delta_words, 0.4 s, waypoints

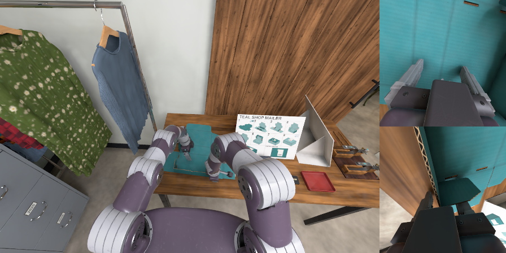R 158 882 384, 21 96 20, 11 -22 97, 54. L 4 889 554, 26 97 -4, -14 0 -99, 94. Base. Camera 907, 0 74 67, 100 0 0

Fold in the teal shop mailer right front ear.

R left 60 away 6 tipaway 0 open 1 L down 9 near 1 tipaway 0 open 1 B500500500
